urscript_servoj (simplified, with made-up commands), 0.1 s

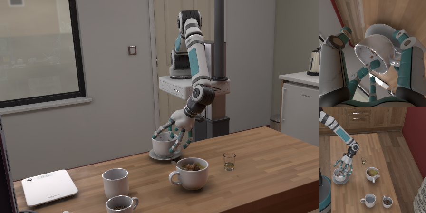R joints -70 49 89 -34 70 45, 358 432 996, 37 -51 -78, 74 67 -9, 143, tips 0 -85 147, 76 -21 147, 42 61 148, -47 65 148, 10 3 128. Torso joints 797. Camera 911 1623 1489, -38 -89 -26, -91 41 -5
servoj([-1.2187, 0.8561, 1.5470, -0.5880, 1.2258, 0.7929])
rq_move(24)
set_thumb([0.000, -0.085, 0.147])
set_index([0.076, -0.021, 0.147])
set_middle([0.042, 0.061, 0.148])
set_ring([-0.047, 0.065, 0.148])
set_little([0.010, 0.003, 0.128])
set_torso([0.797])

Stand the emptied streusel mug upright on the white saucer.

servoj([-1.2402, 0.8051, 1.5211, -0.5631, 1.3008, 0.7619])
rq_move(26)
set_thumb([0.000, -0.081, 0.147])
set_index([0.070, -0.022, 0.147])
set_middle([0.043, 0.061, 0.147])
set_ring([-0.047, 0.066, 0.147])
